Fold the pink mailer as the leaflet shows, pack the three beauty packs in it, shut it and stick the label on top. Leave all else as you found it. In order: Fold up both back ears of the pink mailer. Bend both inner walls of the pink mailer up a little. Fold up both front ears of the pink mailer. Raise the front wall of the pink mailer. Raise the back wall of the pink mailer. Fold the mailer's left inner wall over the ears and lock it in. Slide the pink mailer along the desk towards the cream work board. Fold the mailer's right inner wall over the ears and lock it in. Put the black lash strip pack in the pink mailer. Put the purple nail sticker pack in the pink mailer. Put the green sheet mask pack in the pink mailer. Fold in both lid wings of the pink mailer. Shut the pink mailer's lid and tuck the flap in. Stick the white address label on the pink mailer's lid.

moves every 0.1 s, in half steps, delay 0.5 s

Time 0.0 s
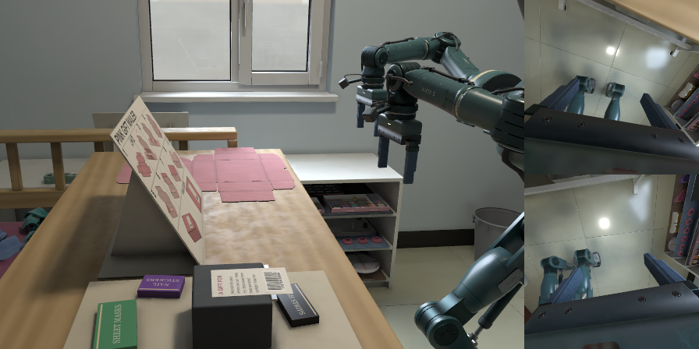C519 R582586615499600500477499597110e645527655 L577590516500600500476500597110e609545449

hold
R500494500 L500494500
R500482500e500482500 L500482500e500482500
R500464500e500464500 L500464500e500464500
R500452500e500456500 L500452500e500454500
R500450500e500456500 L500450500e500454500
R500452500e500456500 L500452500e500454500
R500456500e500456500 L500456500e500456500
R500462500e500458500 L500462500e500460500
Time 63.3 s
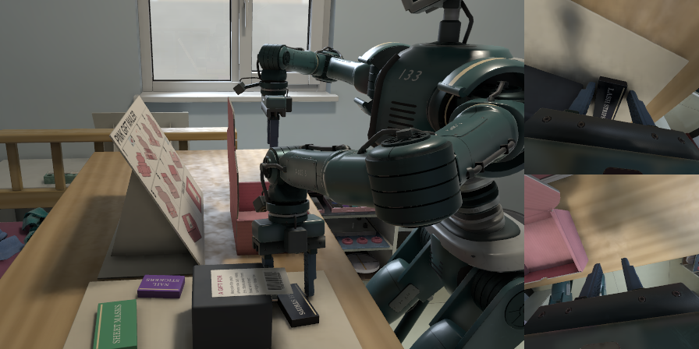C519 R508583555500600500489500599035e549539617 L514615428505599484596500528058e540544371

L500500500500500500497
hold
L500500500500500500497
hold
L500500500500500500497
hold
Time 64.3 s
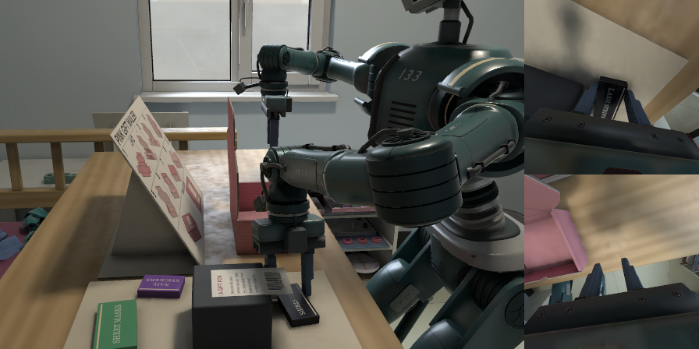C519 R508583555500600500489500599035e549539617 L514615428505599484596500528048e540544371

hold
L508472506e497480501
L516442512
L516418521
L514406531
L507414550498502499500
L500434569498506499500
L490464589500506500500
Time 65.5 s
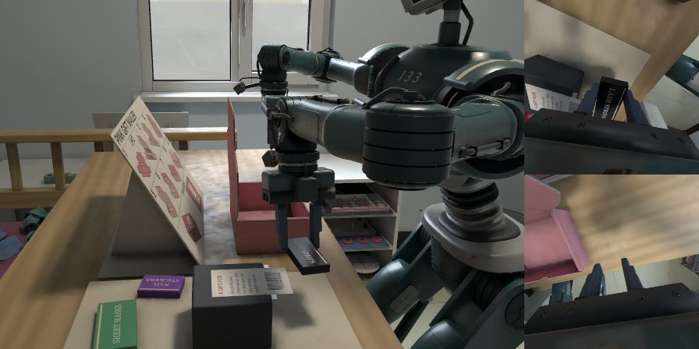C519 R508583555500600500489500599035e548539617 L518594436505598483596500528044e537534374

L482500607502510501500
L482500605502508501500
L482502605502508501500
L481514600502508501500e487504596
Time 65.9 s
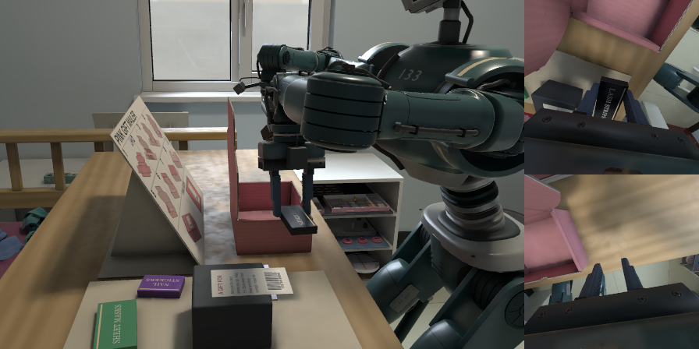C519 R508583555500600500489500599035e548539617 L515590457504598482597500522044e522529393

L481532589500508500500
L485556559
L490578526502502501500
L490588506
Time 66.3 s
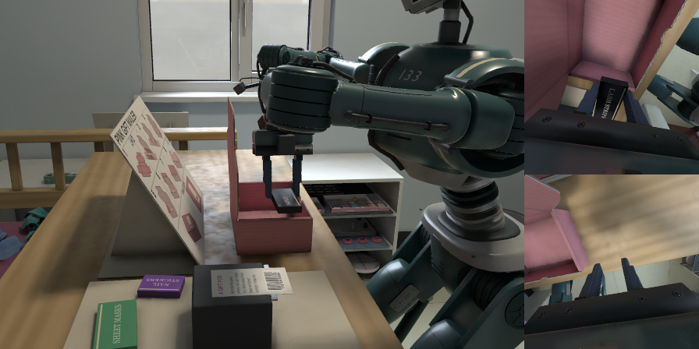C519 R508583555500600500489500599035e548539617 L511590481503598482599500516044e513530416

L491586500
L496566498
L498542499
L500520500
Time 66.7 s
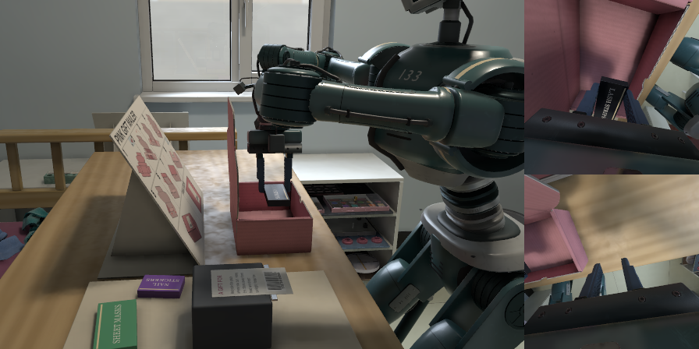C519 R508583555500600500489500599035e548539617 L508596499503598482599499511044e512534435

hold
hold
hold
hold
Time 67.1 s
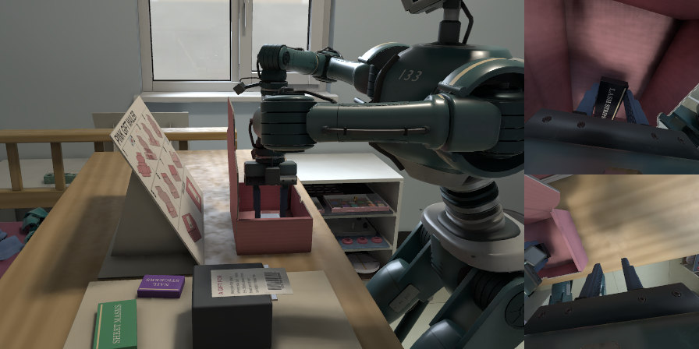C519 R508583555500600500489500599035e549539617 L507614500502598483599499510044e512544437

L498500499500500500511
hold
L500500500
hold
hold
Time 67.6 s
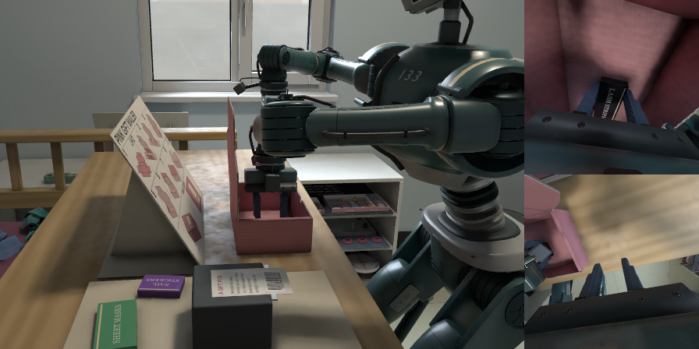C519 R508583555500600500489500599035e549539617 L507617500502599483599500510044e512546437

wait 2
L503454499e498468499
Re501496498 L505410498500502500504e497444492
L506396492e500444482
L509406478502500501507e502448468
L508434446506502501500
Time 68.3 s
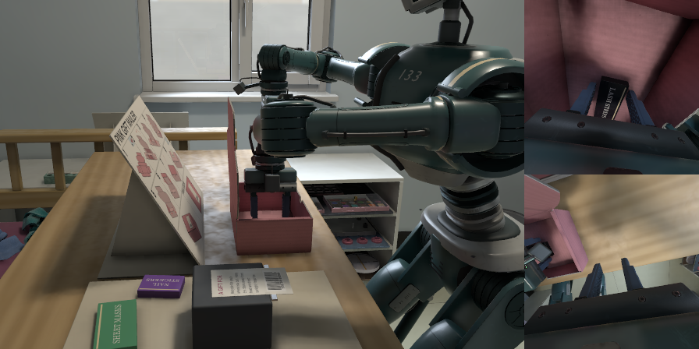C519 R508583555500600500489500599035e549539617 L507617500502599483599500510055e512545437

L512466417512504499506
L511488399513504500500
L512496397512504499507
L514498398512504499500
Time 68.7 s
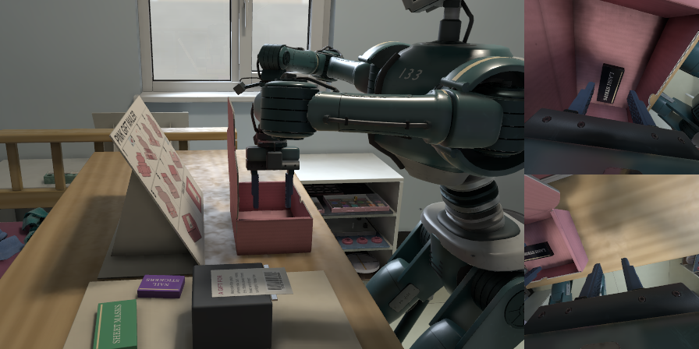C519 R508583555500600500489500599035e549539617 L508601499502599483600500509059e511537435

L512498397513504500506
L512498397513504500500e570508378
L512496397512504499507e581506388
L508496397512504499500e592508398
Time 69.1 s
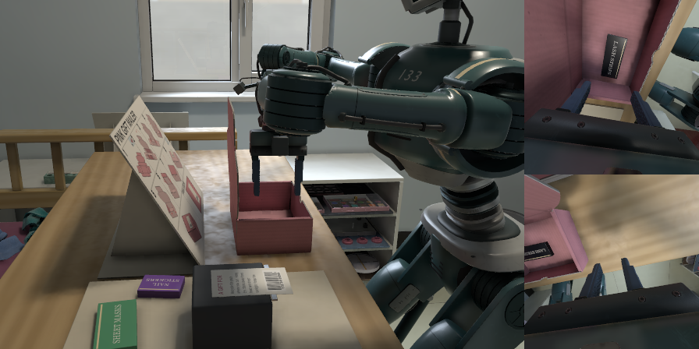C519 R508583555500600500489500599035e549539617 L510592483501600491600500507072e514532414

L500498400513504502505
L473498409513504502500
L446500423513504500500
L421502453512504499500
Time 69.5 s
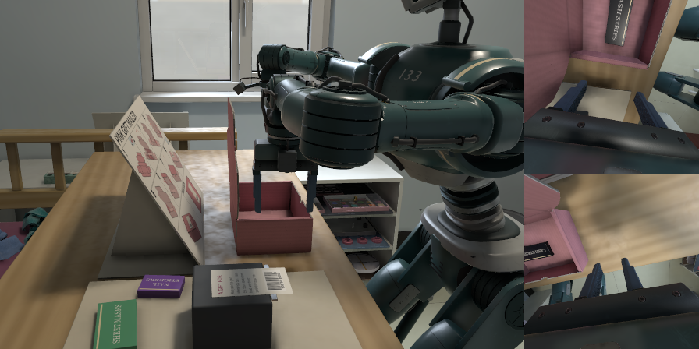C519 R508583555500600500489500599035e549539617 L512591461501600501600499504085e525534387

L400502481509504500500
L392504499506504501500
L391506505506502501500e443502544
L393504506506502501500e444500546
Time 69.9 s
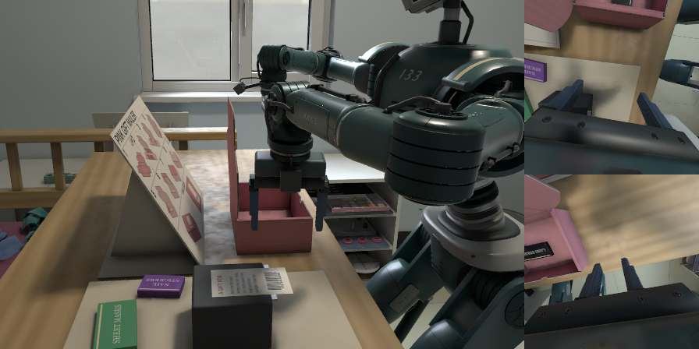C519 R508583555500600500489500599035e549539617 L511590439500599511600500501097e545537367

L392504507506502501500e440504555
L392504507506502501500e439506562
L401504507505502503500e444506564
L439502506e466504542
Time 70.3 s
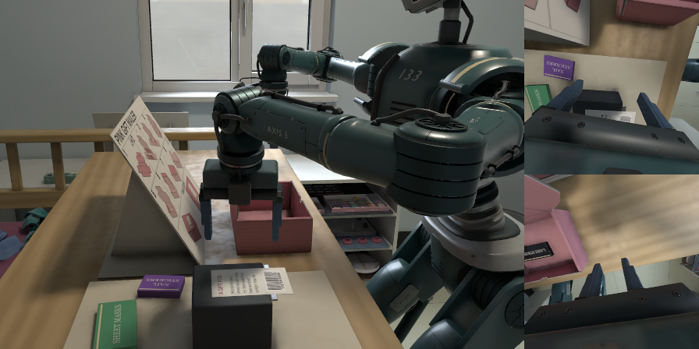C519 R508583555500600500489500599035e549539617 L491591433501598519600499498097e542540369

L478502505501500503500e485500517
hold
hold
hold
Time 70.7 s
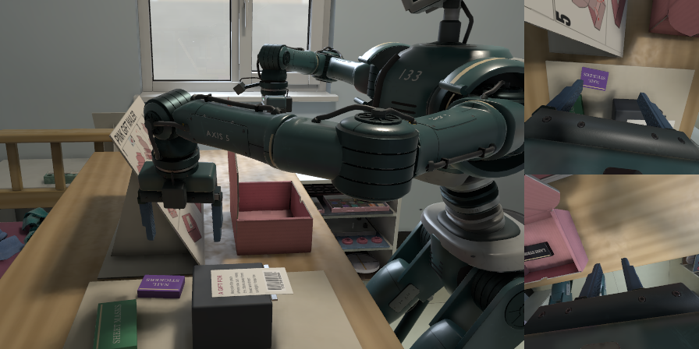C519 R508583555500600500489500599035e549539617 L468592434502597524600499496097e530540381

hold
L502536496494498499492
L503574495489496499489
L504590497
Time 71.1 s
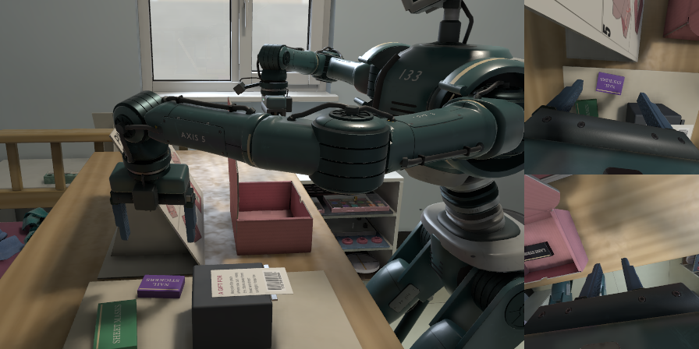C519 R508583555500600500489500599035e549539617 L460592434501597526600500496097e526541386

L500580500
L500564500
L500544500
L500522500e499502502
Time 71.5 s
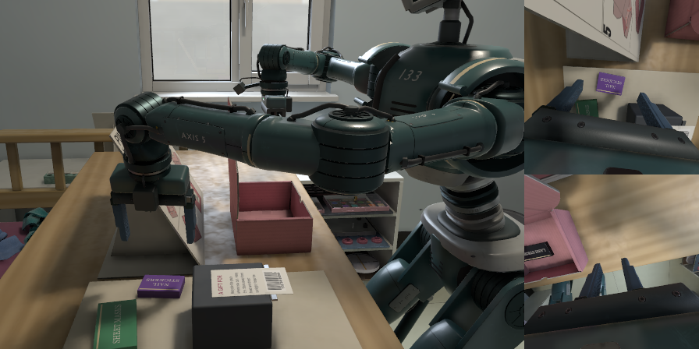C519 R508583555500600500489500599035e549539617 L460595434501597524600500496093e525542386

L500508500
hold
hold
L500498500499500502497
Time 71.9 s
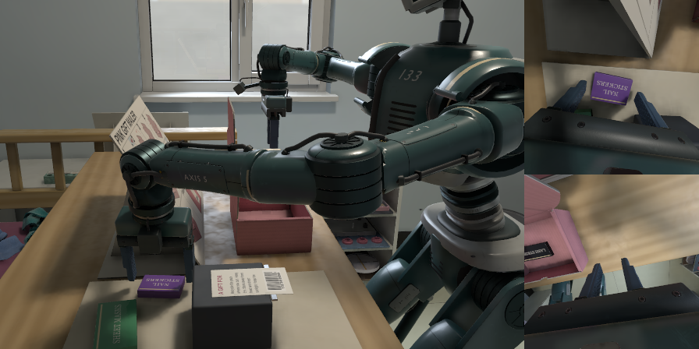C519 R508583555500600500489500599035e549539617 L460612434501598521600499497086e525550387

L500498500499500502496
L500500500500500500497
hold
L500500500500500500497
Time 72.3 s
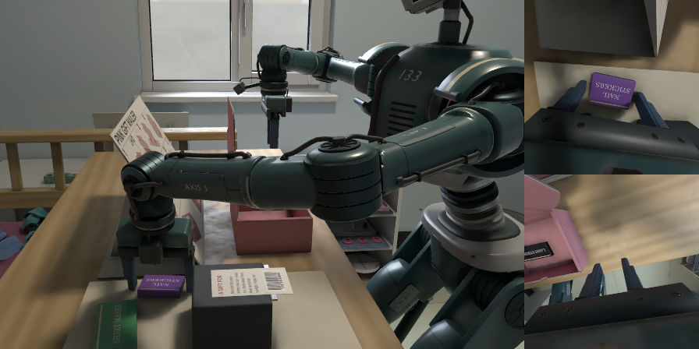C519 R508583555500600500489500599035e549539617 L460615434501598521600500497086e525550388

hold
L500500500500500500497
hold
L500500500500500500497
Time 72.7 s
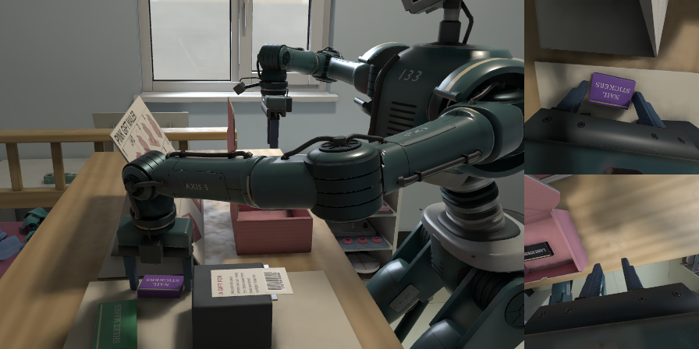C519 R508583555500600500489500599035e549539617 L460615434501598521600500497080e525550388

hold
L500500500500500500497
hold
hold
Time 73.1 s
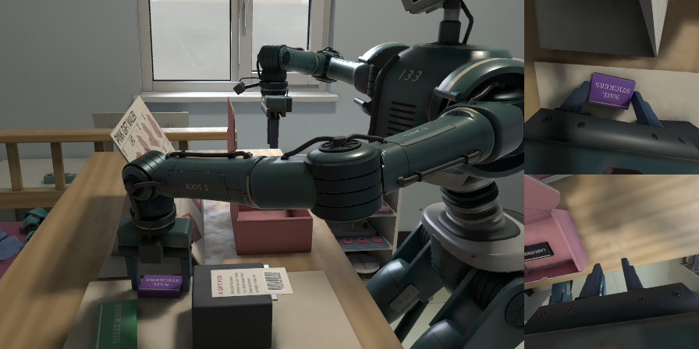C519 R508583555500600500489500599035e549539617 L460615434500598521600500497074e525550388

L500500500500500500497
hold
hold
L501464498
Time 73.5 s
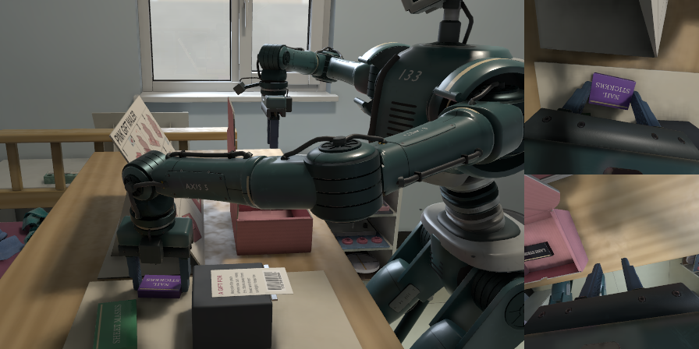C519 R508583555500600500489500599035e549539617 L460615434500598521600500497069e525550388

L504428497
L513406495
L527406495
Re500500500 L553422497500496500500e530460461
L577446502500494500500
L595472506501494498500
L602492510501494498500
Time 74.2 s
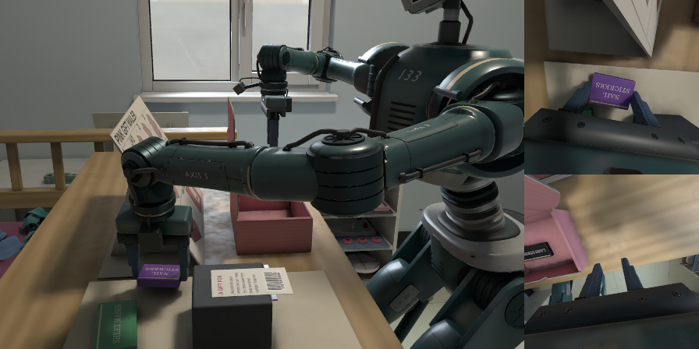C519 R508583555500600500489500599035e549539617 L460610433500598521600500497069e526547386

L606502511499494497500
L605502513501494498500e552496461
L604502519501492498500e546490469
L600502528501492498500
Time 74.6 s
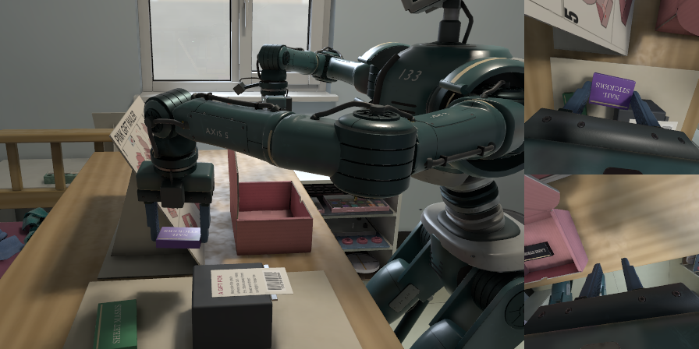C519 R508583555500600500489500599035e549539617 L471591433499598521600501500069e532539378

L584502552501494498500
L561500576501496498500
L532502594
L507502604
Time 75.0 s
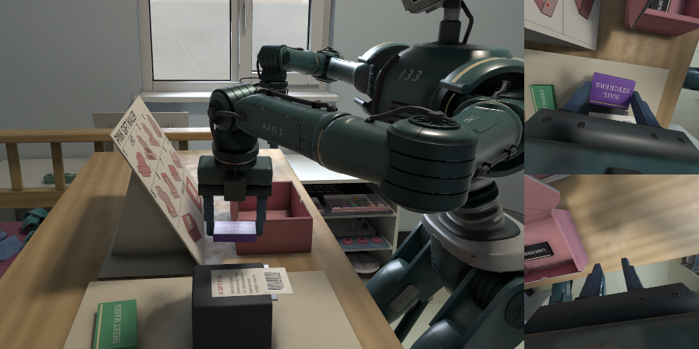C519 R508583555500600500489500599035e549539617 L494590435498598521600501505069e544539368

L495500607
L489500606e421490590
L487500605
L487498605
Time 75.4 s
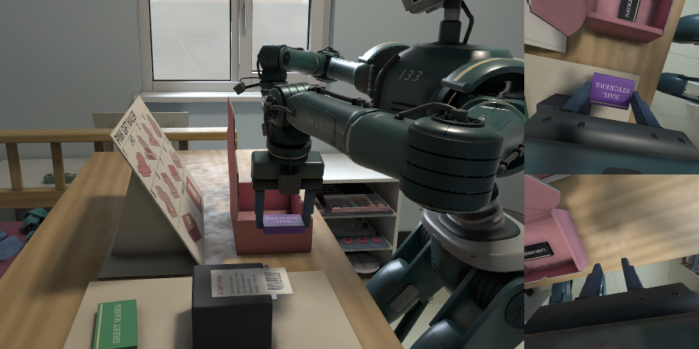C519 R508583555500600500489500599035e549539617 L511590443498598521600500509069e545538367

L487500605
L487500605
L485500604
L485502604e473496600
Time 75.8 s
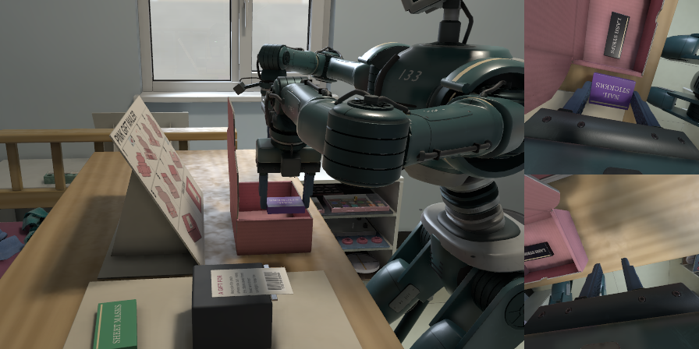C519 R508583555500600500489500599035e548539617 L512590466498598520600500510069e527536384

L486514598e481502598
L486532584e489512582
L489558555
L490576526
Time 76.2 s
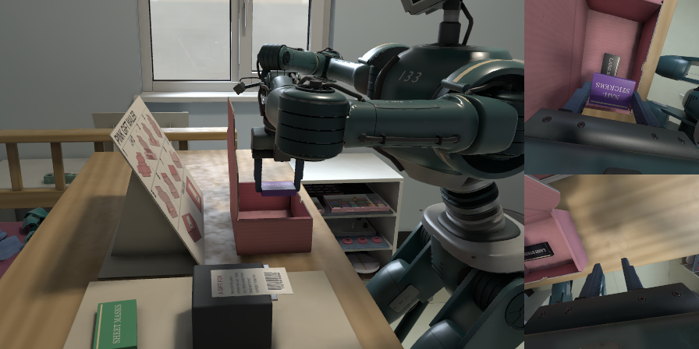C519 R508583555500600500489500599035e548539617 L509590492499598520600499510069e515536406

L492588507
L492586498
L496564498
L498540499
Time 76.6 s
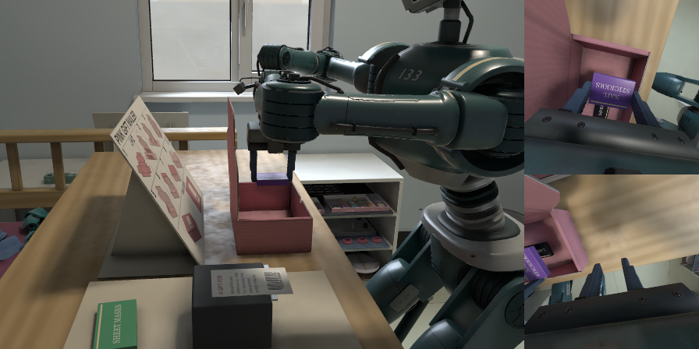C519 R508583555500600500489500599035e548539617 L507593513499598520600499510069e511537427

L500520500
hold
hold
hold
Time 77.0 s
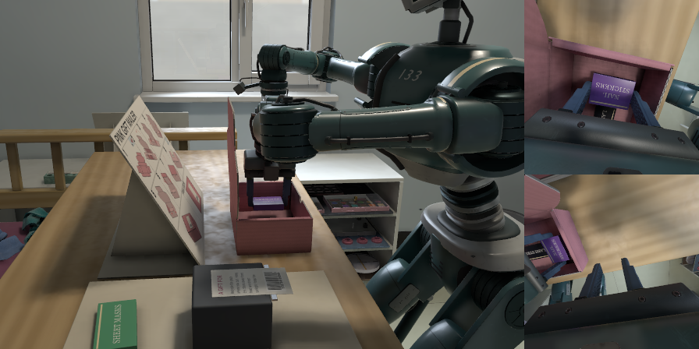C519 R508583555500600500489500599035e549539617 L505611516498598521600500510069e512547431

hold
L500498500500500500511
hold
hold
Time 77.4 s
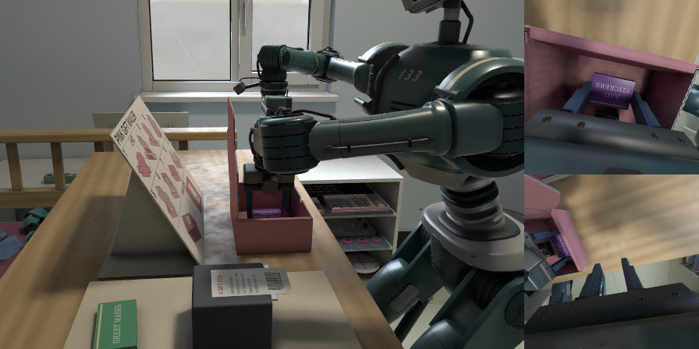C519 R508583555500600500489500599035e549539617 L505617516498598521600500510069e512550432

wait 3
L501456498
L503412499e495448496
L504396495e496438489
L505404485e500446482
L508430453496498498500
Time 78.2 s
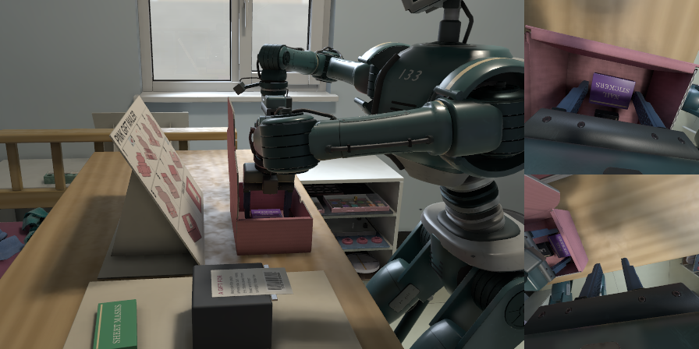C519 R508583555500600500489500599035e549539617 L505616516498598521600500510080e512550431

L510460420496496500503
L512484401496496500500
L512492397495498497500
L513496395493498497500e528492407
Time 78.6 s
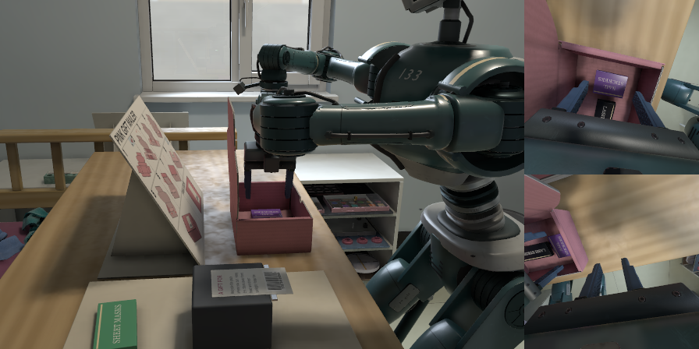C519 R508583555500600500489500599035e549539617 L505601516498598521600500510080e511541430

L514498393494498499500e535492410
L511500394494496499500e541494411
L511498394494496499500e548498410
L513498395495498497500e555500413
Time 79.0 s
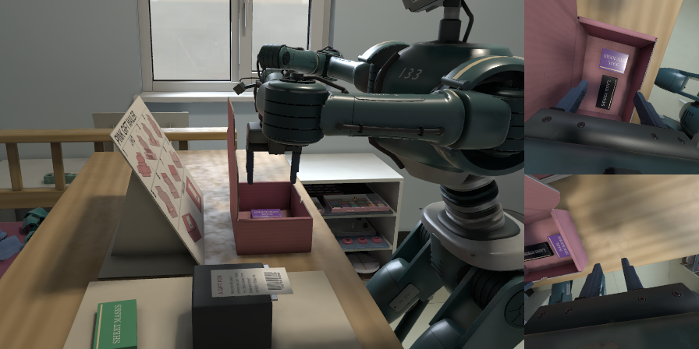C519 R508583555500600500489500599035e549538617 L507591501497598519599500512083e513535416

L513498395495498497503e563500417
L510498393492496498500e567496426
L504498395492496498500
L489500399494496499500
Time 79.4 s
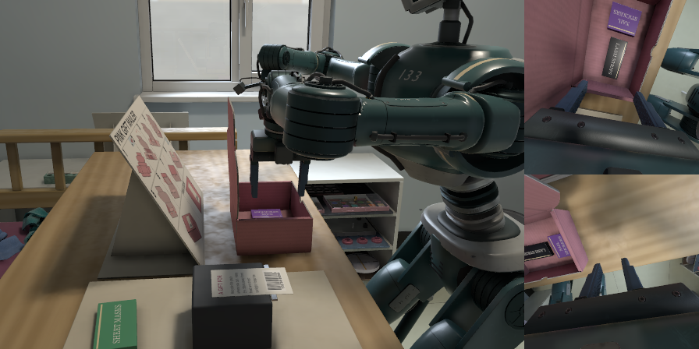C519 R508583555500600500489500599035e549539617 L510590478498599514599500514083e520534396

L472500402494498499500
L450502411494498499500
L432504425
L418504440496498498500e494496504
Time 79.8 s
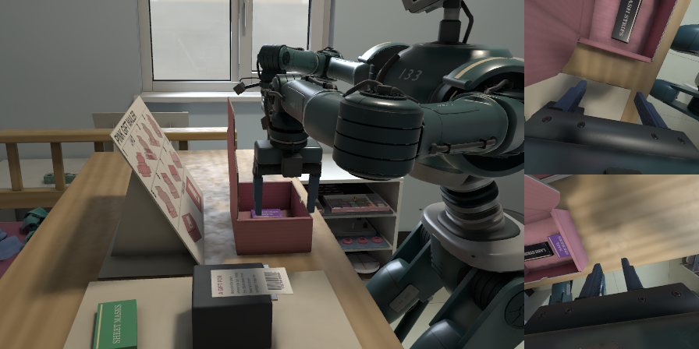C519 R508583555500600500489500599035e549539617 L512589454499599510599500516086e534534377

L410504452496498500500
L404506455496498500500
L403508457496498500500
L404504460
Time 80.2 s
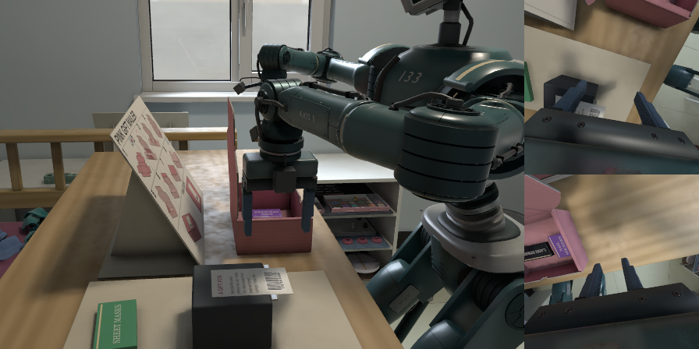C519 R508583555500600500489500599035e548540617 L506589433499600506598500518086e546535366

L403504462497498501500
L403504462497498501500e450498547
L404506460497498501500e450496553
L406504461496498503500
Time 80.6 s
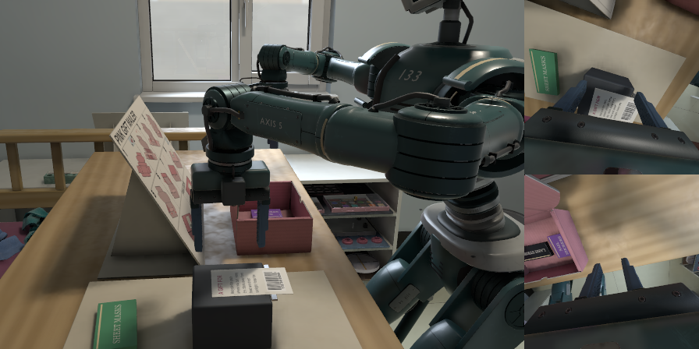C519 R508583555500600500489500599035e548539617 L487590421500600504598499520086e542536369

L411506463
L442504478497500501500
L476502495
hold
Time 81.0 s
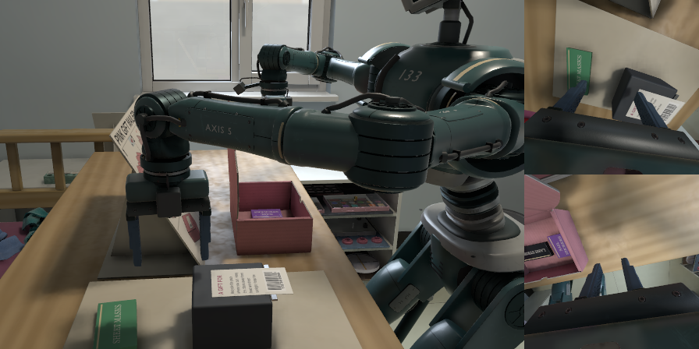C519 R508583555500600500489500599035e548539617 L466592412501600502598498521086e533536378

hold
hold
hold
L500498500
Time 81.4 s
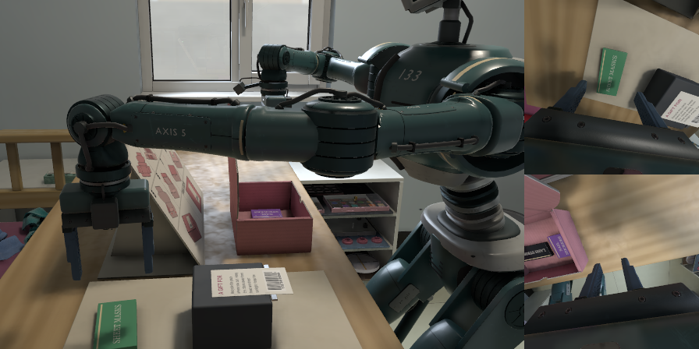C519 R508583555500600500489500599035e549539617 L449593404501600501598499522086e522537391

hold
hold
L503538504500496500492
L505576504500494500488
L504590502
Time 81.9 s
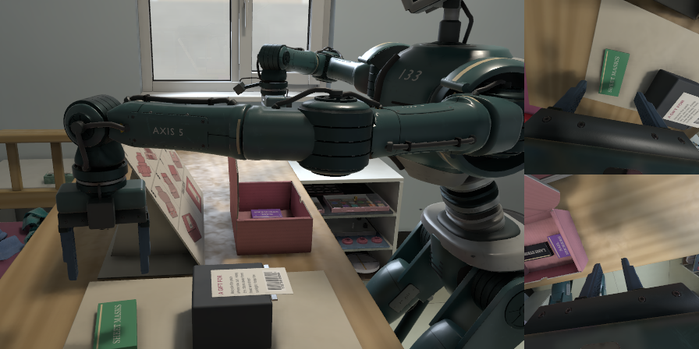C519 R508583555500600500489500599035e549539617 L449593405501600500598499522086e522537392

L500580500
L500564500e498524508
L500546500
L500524500
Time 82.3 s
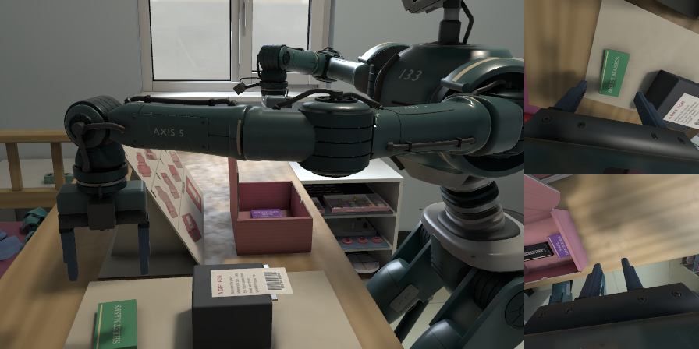C519 R508583555500600500489500599035e549539617 L448593405500600500598500522085e522539391

hold
hold
hold
hold
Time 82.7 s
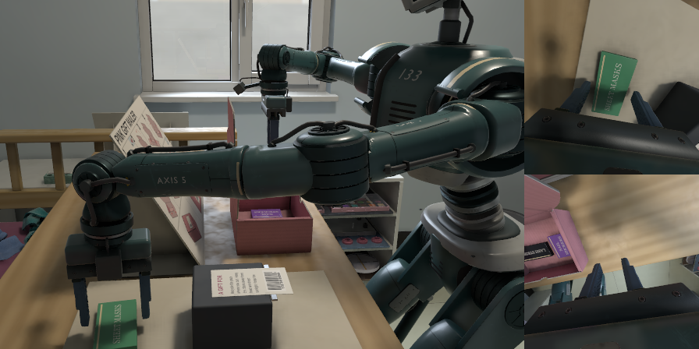C519 R508583555500600500489500599035e549539617 L449613405501600500597499524074e522547392

hold
hold
L501500498
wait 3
L500500500500500500497
L500500500500500500496
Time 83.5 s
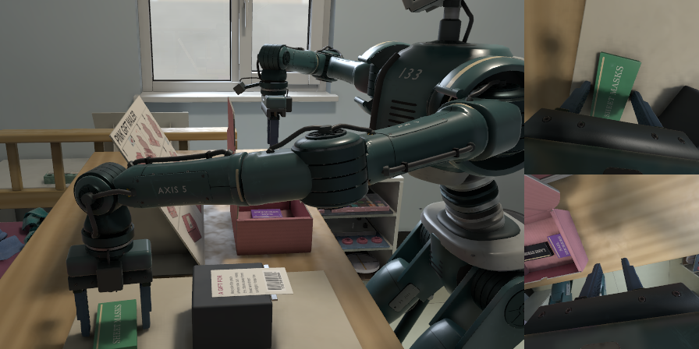C519 R508583555500600500489500599035e549538617 L449616405500600500597500524074e522548393

hold
L500500500500500500497
hold
L500500500500500500497
hold
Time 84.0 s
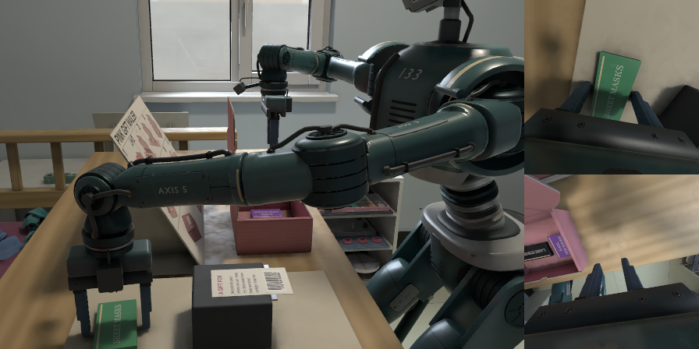C519 R508583555500600500489500599035e549538617 L449616405500600500597500524074e522548393

L500500500500500500497
hold
L500500500500500500497
hold
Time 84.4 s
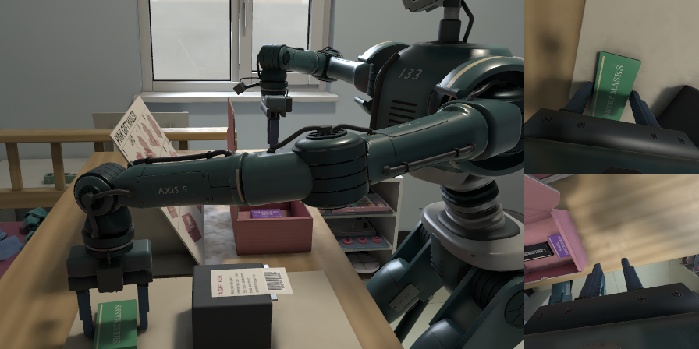C519 R508583555500600500489500599035e549538617 L449616405500600500597500524067e522548393

L500500500500500500497
hold
hold
hold
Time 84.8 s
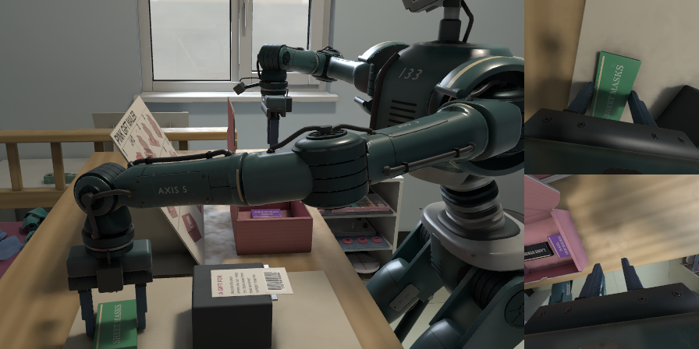C519 R508583555500600500489500599035e549538617 L449616405500600500597500524061e522548393

hold
L500468500
L502436501
L502414501
L508410502
L524414501500504500500e521454470
L543426503500506500500
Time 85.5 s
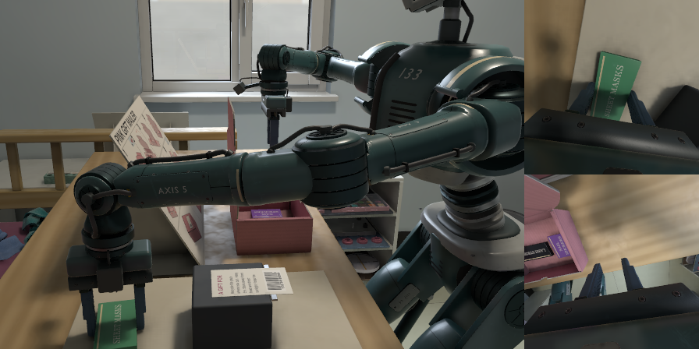C519 R508583555500600500489500599035e549538617 L449615405501600500597499524057e522548393

L566454506500510500500
L585482508500514500500
L594498508501516498500
L590500508501514498500e558496448
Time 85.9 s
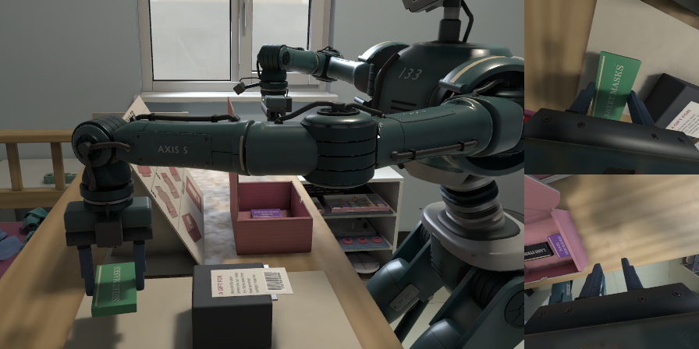C519 R508583555500600500489500599035e549538617 L451597405500600500597500524057e523541390

L556500505501508498500
L519500502
hold
hold
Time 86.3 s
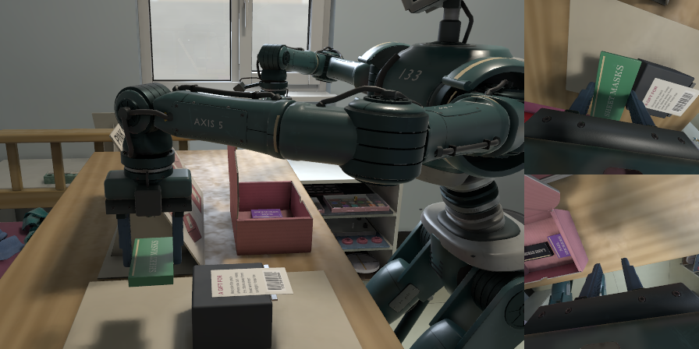C519 R508583555500600500489500599035e549539617 L466589406500600500599500515057e533535377

hold
hold
B497498500
B487493500
